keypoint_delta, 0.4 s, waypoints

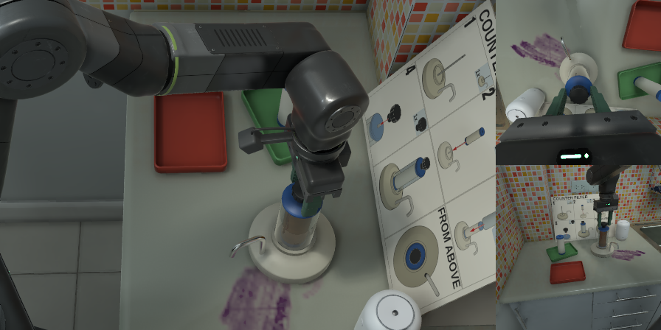R 140 949 545, 0 100 0, -23 0 97, 46. Camera 1122, 5 85 52, 100 -6 0

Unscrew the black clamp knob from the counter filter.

R500502501479499497519499501
